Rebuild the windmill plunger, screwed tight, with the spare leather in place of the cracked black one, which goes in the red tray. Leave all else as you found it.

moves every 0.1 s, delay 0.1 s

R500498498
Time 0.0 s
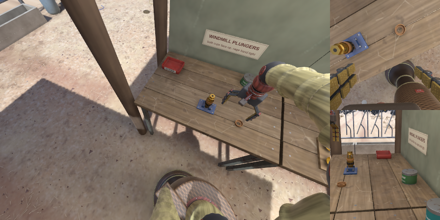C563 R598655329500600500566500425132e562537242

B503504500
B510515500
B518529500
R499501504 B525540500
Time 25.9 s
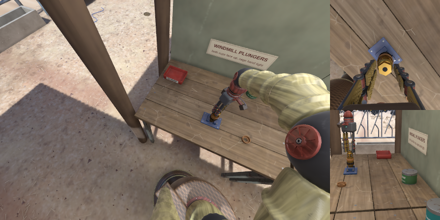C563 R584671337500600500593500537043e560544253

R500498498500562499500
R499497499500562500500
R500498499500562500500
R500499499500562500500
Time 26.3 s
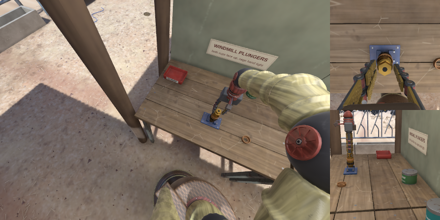C563 R584671337500600500588500453043e560544252

R500499498500562500500
R500498498500562500500
R500498498500562500500
R500498499500562499500
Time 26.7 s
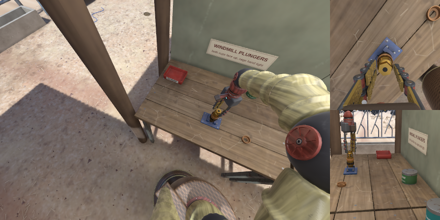C563 R584671337500600500521500402043e560544252

R500498499500562499500
R499498499500562500500
R499498498500559500460
R500498498500539500460
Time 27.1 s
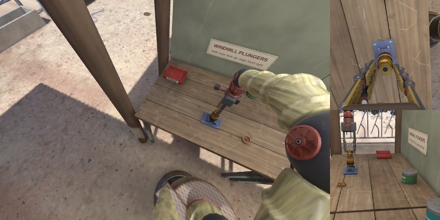C563 R584671337500600500439500421043e560544252

R500498498500516500460
Re503498509
R500498499500500500460
hold
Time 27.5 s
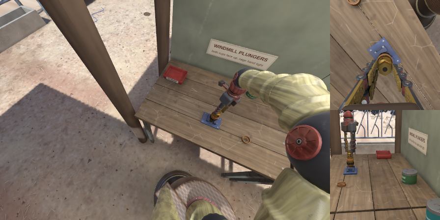C563 R584671337500600500415500447030e560544253

hold
hold
hold
hold
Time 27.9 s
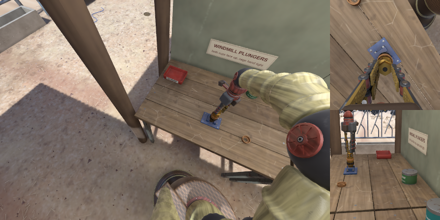C563 R584671337500600500415500447029e560544253

R500499499500495500500
R500499499500475500500
R500499498501453500500
R500499498501441500500
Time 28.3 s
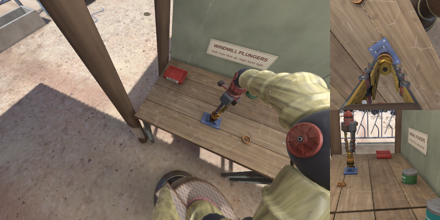C563 R584671338500600500423500436029e561544254

R500499499501438500500
R500499498501438501500
R500499498501437501500
R500499498500438501500
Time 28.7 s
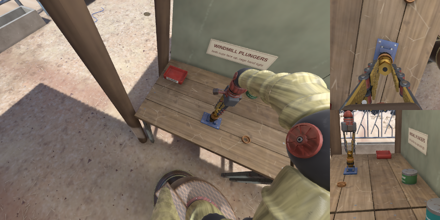C563 R584671338500600500496500400029e560544253

R500499499500438501500
R500499498500438501500
R500499498500437501500
R500499498500437501500
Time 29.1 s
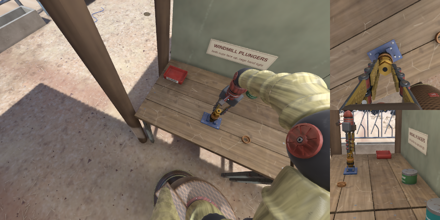C563 R584671338500600500574500433029e560544253

R500499498500438501500
R500499498500438501500
R500499498500438501500
R500499499500437501500
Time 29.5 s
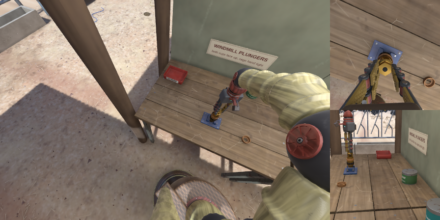C563 R584671337501600500599499513029e560544253

R500499499500437501500
R500499499500438501500
R500499499500438501500
R500499499500438501500
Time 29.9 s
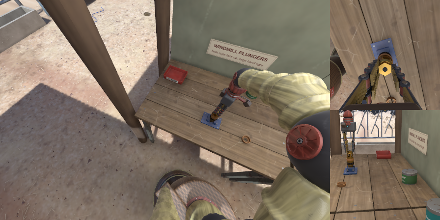C563 R584671338501600500553499585029e560544253

R500499499499437501500
R500499499499437501500
R500499499499438501500
R500499499500438501500
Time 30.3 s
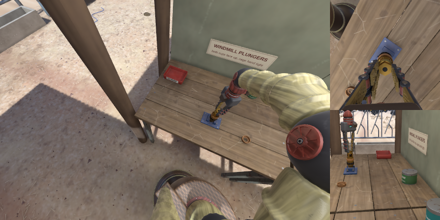C563 R584671338501600501469500595029e560544253

R500499499500442501500
R500499499500462500500
R500499499500484500500
hold
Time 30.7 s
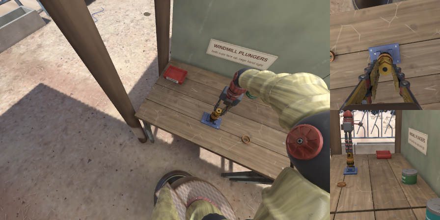C563 R584671338500600500413500549029e560544253

hold
R500499499500501500514
hold
hold
hold
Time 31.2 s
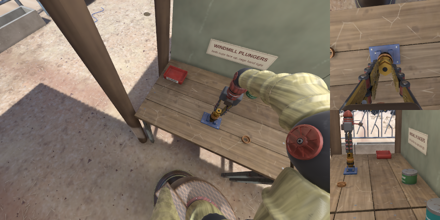C563 R584671338500600500411500546030e560544253

Re503499507
hold
R500498498500504500500
R500498498500524500500
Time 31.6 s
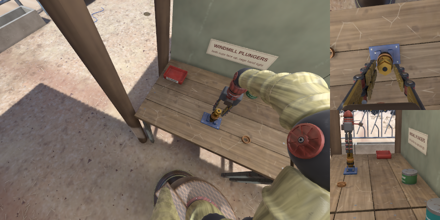C563 R584671337500600500411500546043e560543253

R500498498500546500500
R500498498500559500500
R500498499500562500500
R500498499500563500500
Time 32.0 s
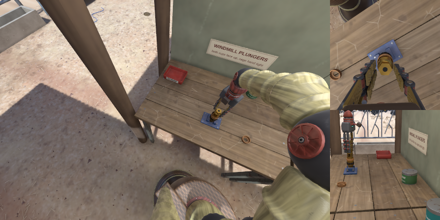C563 R584671337500600500447500585043e560543253

R499498499500562500500
R500498498500562499500
R500498498499562499500
R500499498499562500500
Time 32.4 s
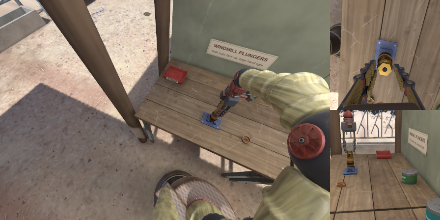C563 R584671337500600500531500595043e560543253

R500499499500562500500
R500499499500563500500
R500498498500563499500
R500498498500562499500
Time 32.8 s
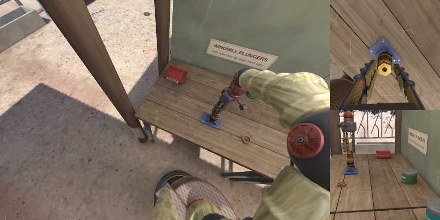C563 R584671337500600500593500537043e560544253

R499498498500562500500
R499498499500562500500
R500498499500562500500
R500498499500562500500
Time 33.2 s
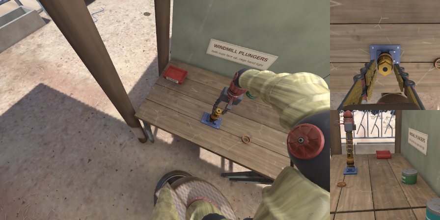C563 R584671337500600500588500453043e560543253

R500498498500562500500
R500498498500562500500
R500498498500562500500
R500499498500563500500
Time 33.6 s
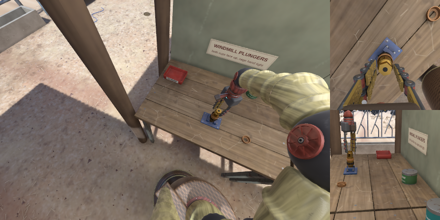C563 R584671337500600500521500402043e560544253

R500499498499563499500
R500498498499562499500
R499498499500558500460
R499498499501538500460
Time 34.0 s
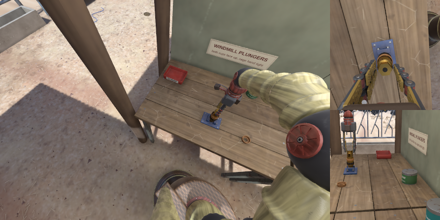C563 R584671337500600499438500421043e560544253

R500499498500516500460
R500498498
hold
R500498499501499500460
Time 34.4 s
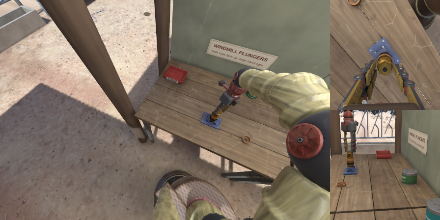C563 R584671337500600500415500447041e560544253

hold
R500498498500500500500
hold
hold
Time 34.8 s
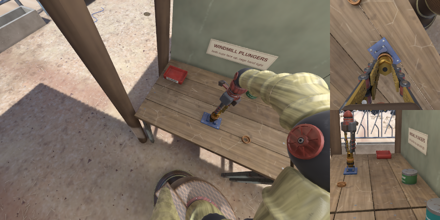C563 R584671337500600500416500446029e560544253

R500498498500496500500
R500498498500476500500
R500497498500455500500
R500497498501442500500
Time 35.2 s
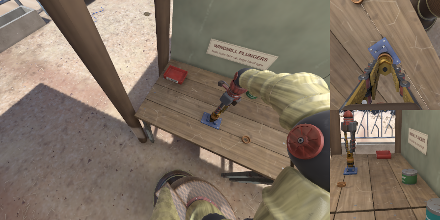C563 R584671337500600500423500437029e560544253

R500497498501440500500
R500496498501440501500
R500496498500440501500
R500495499500439501500
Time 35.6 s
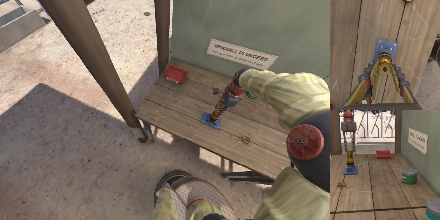C563 R584671337500600500493500400029e560543252

R500495499500439501500
R500495499500439501500
R500494499500439501500
R500494499500439501500
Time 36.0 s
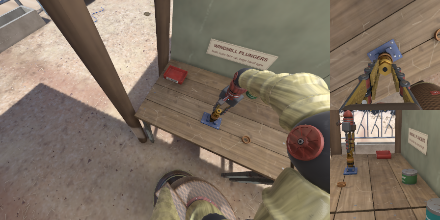C563 R584671337500600500578500437029e560543252

R500494499500440501500
R500493499500440501500
R500493499500440501500
R500492499500439501500
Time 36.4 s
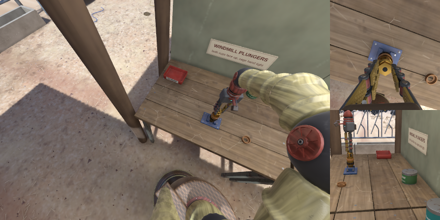C563 R584670337501600500600499506029e560543252

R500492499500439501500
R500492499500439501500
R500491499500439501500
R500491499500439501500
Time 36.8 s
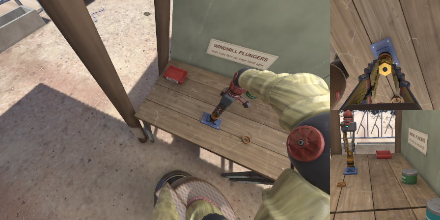C563 R584670337501600500561500579029e560543251

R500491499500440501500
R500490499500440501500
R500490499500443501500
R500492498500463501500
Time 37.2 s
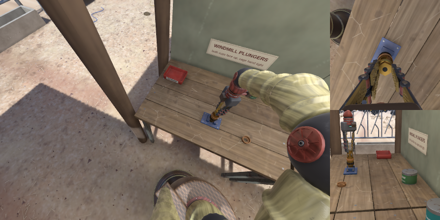C563 R584670337501600500481500598029e560543251

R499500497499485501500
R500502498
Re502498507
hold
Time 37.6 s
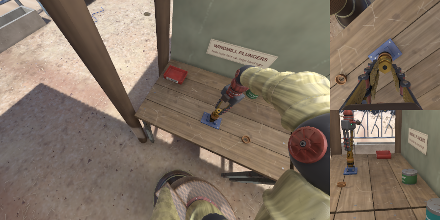C563 R584668338500600500450500587030e560543252

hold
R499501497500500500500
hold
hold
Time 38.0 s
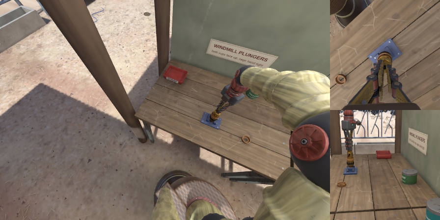C563 R584668338500600500450500587001e560543252

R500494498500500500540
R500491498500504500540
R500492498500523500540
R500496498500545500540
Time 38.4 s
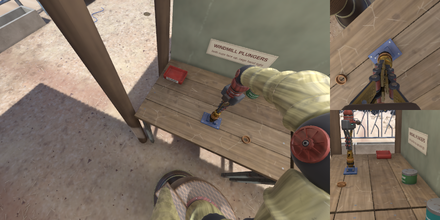C563 R584667337500600500452500588000e560542251

R500498499500557499540
R500497499500559499533
R500497498500560500500
R500497498500560500500
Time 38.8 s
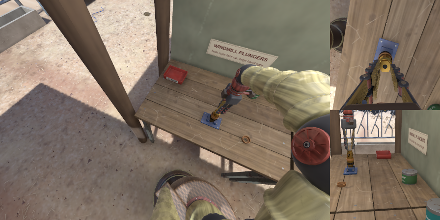C563 R584666337500600500520500598030e560542251

R500498498500560500500
R500498499500560499500
R500497499500560500500
R500497499500556500500
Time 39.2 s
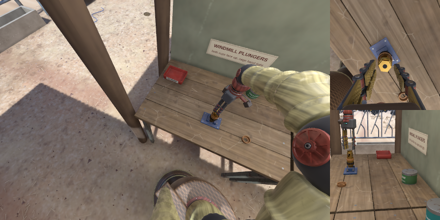C563 R584666337500600500591500541045e560542251

R500498498500536500500
R500498498500515500500
R499498498
hold
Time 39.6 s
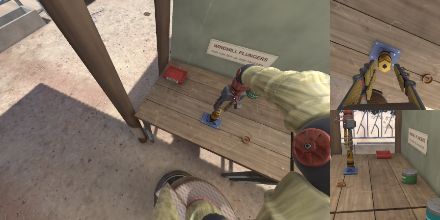C563 R584666337500600500600500499045e560542250

hold
R500504499500500500500
R500509499500501500500
R500511498
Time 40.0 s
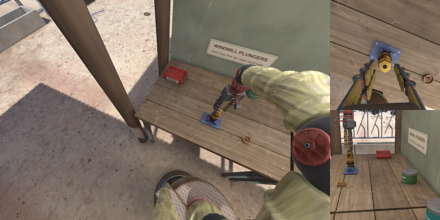C563 R584667337500600500600500499045e560542251

R500508498500502500500
R500504498
hold
hold
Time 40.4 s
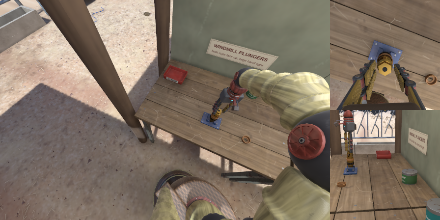C563 R584670337500600500600500497045e560543253

R500498499500500500460
R500498499500500500460
R500498499500500500460
hold
R499498498
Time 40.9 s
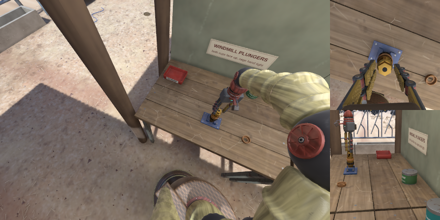C563 R584670337500600500600500497045e560543253

R499498498501500500460
R500498498501500500462
hold
hold
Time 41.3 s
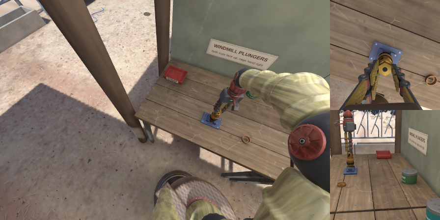C563 R584670337500600500600500497030e560543252

hold
hold
hold
R500498498500475500500
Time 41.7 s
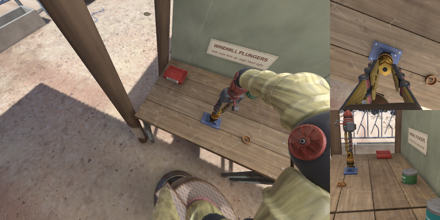C563 R584670337500600500600500497029e560543252

R500498498500451500500
R500498499500436500500
R500498499500435500500
R499498498500435500500
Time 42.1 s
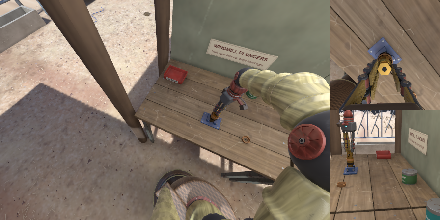C563 R584670338500600500583500556032e560543252

R500498496500435500500
R502498496500435500500
R503498497500435500500
R501498498500434500500
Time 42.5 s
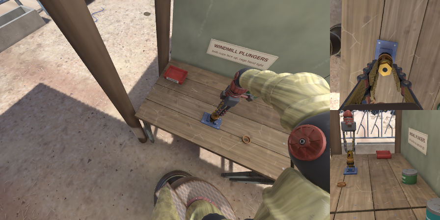C563 R584670337500600500500500600032e560543252

R500497497500435500500
R502495498501440500500
R504493500501448500500
R502493500501466499500
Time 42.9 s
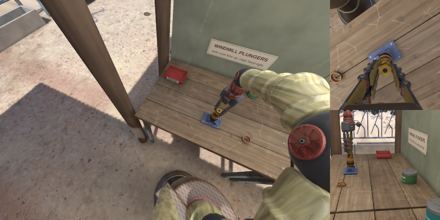C563 R584670337499600500434500575032e561543252

R500493499
hold
hold
R500496497500499500500
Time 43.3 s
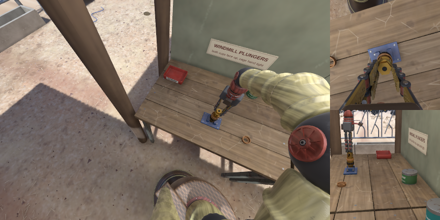C563 R584670337500600500420500561031e560543251

R500500498500501500512
R500503499
hold
hold
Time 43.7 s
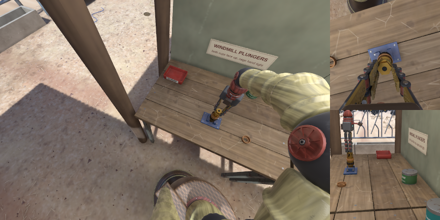C563 R584670337500600501421500561031e560543252

hold
hold
R499498499500504500500
R500498499500523500500
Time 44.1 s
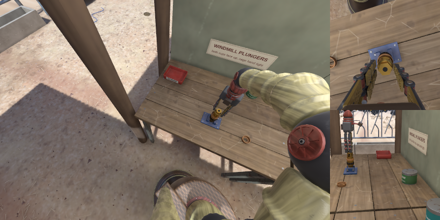C563 R584670337500600500421500561043e560543252

R500498499500540500460
R500498498500533500460
R500498498500515500460
hold
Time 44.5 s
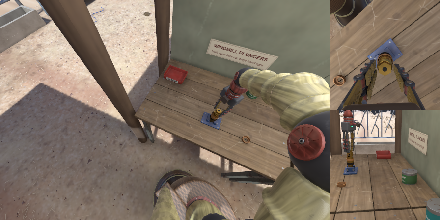C563 R584670337500600500452500588042e560543252

R500499499500500500460
R500499499500499500464
hold
hold
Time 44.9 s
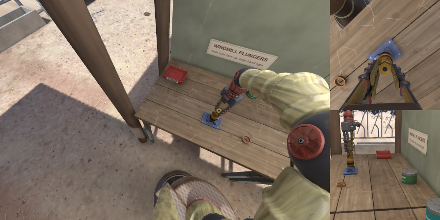C563 R584670337500600500452500588030e560544253

hold
hold
R499498498500504500500
R499499498500523500500
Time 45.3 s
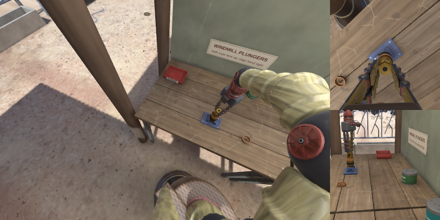C563 R584670337500600500452500588029e560544253

R500499498500544500500
R500499498500556500500
R500499498500559500500
R500499499499560499500
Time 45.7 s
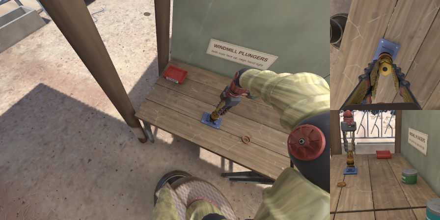C563 R584670337500600500521500598029e560543252

R500499499499559499500
R500499499499559500500
R500499499500559500500
R500499499500559500500
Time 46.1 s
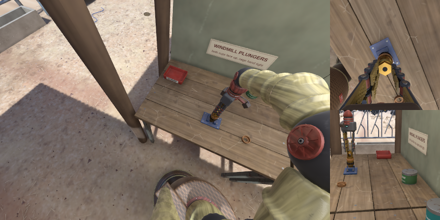C563 R584670337500600500580500559029e560544253

R500499499500559500500
R500499499500560500500
R500499499499560500500
R500499499499559500500
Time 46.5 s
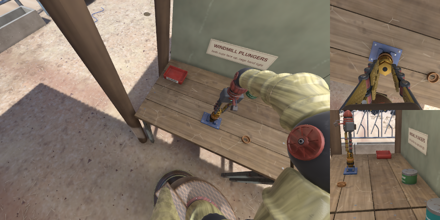C563 R584670338500600500596500470029e560544253

R500498499499559500500
R500498499500559499500
R500498499499555499500
R500498499499536499500
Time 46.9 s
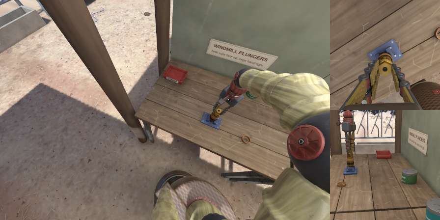C563 R584670338500600501552501415029e560544253

R500498498499515499500
hold
hold
R500498498500476500500
